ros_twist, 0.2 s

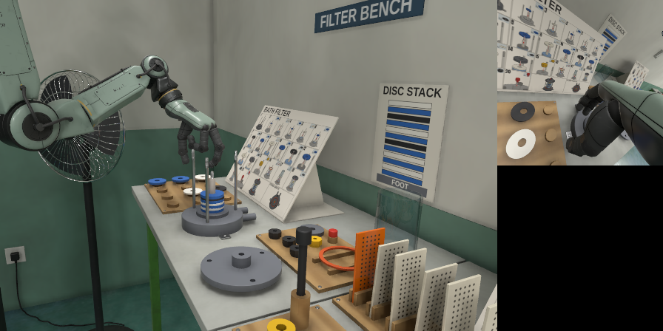R 393 329 132, 0 0 -100, 99 -16 0, 62, tips 19 16 149, 31 97 150, 8 97 150, -13 49 79. Base. Camera 657 -651 353, -13 97 -23, 99 13 1

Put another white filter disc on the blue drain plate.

twist: {linear: {x: -0.087, y: 0.164, z: -0.154}, angular: {x: -0.04, y: -0.02, z: -0.20}}
gripper: {position: 0.062}
thumb: {thumb_x: 0.000, thumb_y: 0.000, thumb_z: 0.000}
index: {index_x: 0.000, index_y: 0.000, index_z: 0.000}
middle: {middle_x: 0.000, middle_y: 0.000, middle_z: 0.000}
ring: {ring_x: 0.000, ring_y: 0.000, ring_z: 0.000}
cmd_vel: {linear: {x: 0.000, y: 0.000}, angular: {z: 0.00}}
